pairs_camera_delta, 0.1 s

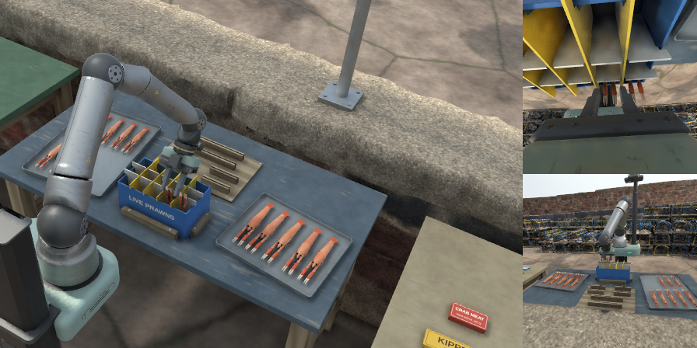R -278 47 1763, -34 93 16, 89 37 -26, 36. Base. Camera 1401, 11 -74 -67

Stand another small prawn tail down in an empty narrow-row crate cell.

position x=+3 y=-11 z=-6 | base forward=+0 left=+0 turn_left=+0.0
